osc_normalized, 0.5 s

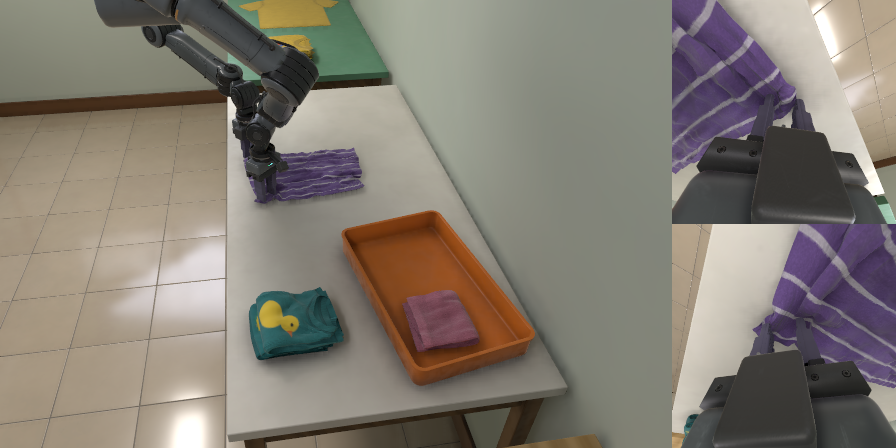R 232 -105 21, 0 -1 -100, 71 70 -1, 34. L 196 112 20, -1 0 -100, -71 71 1, 28. Base. Camera 229 -1386 933, 12 77 -63, 99 -16 0

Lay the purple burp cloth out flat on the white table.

[0.000, -0.015, 0.205, 0.001, 0.000, -0.085, 0.28, 0.008, 0.006, 0.209, -0.002, -0.003, 0.094, 0.40, 0.000, 0.000, 0.000]
